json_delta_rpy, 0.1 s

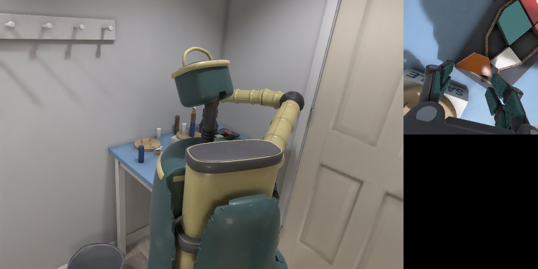R 792 -351 57, 1 0 -100, -70 -71 -1, 72. Base. Camera -700 356 736, 84 -37 -39, -37 -92 9

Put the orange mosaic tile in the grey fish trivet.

{"arm": {"position": {"x": -6.5, "y": -1.3, "z": -2.3}, "rotation": {"roll": 0.1, "pitch": -0.1, "yaw": -4.3}, "grip": 0.54}}
